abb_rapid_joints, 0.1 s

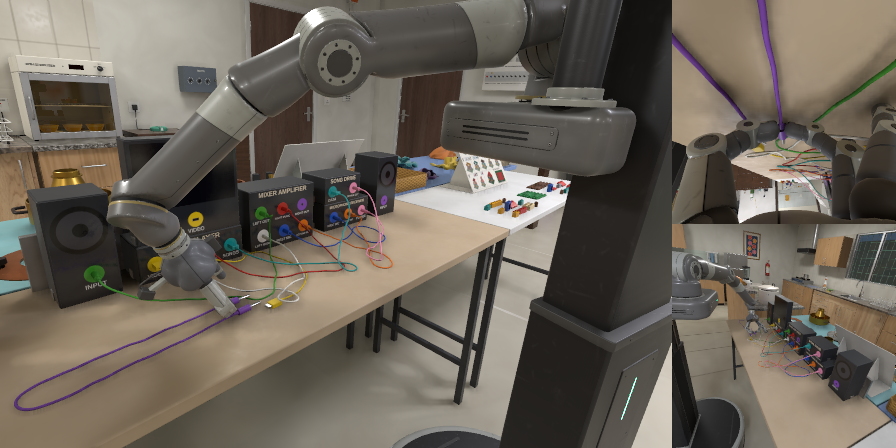R joints -75 91 -20 45 -20 81 40, 377 501 12, 15 -48 -86, 99 13 9, 6, tips 0 -18 158, 30 115 164, 0 11 162, -30 97 175. Torso joints 935. Base. Camera -344 649 437, 82 -47 -32, -49 -87 4
MoveAbsJ [-74.9,91.3,-20.2,45.5,-20.1,81.3,39.7], vmax, fine, tool0;
g_MoveTo 5.7;
Set_thumb [0.0,-17.9,158.4];
Set_index [30.3,115.5,164.4];
Set_middle [0.0,11.1,161.8];
Set_ring [-30.3,97.4,174.8];
Set_torso [935.4];
Set_base [0.0,0.0,0.0];

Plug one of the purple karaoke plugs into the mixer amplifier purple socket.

MoveAbsJ [-75.2,88.9,-20.2,48.1,-20.2,81.6,39.0], vmax, fine, tool0;
g_MoveTo 0.0;
Set_thumb [0.0,4.9,142.6];
Set_index [30.3,107.5,169.9];
Set_middle [0.0,-23.9,133.0];
Set_ring [-30.3,94.0,176.3];
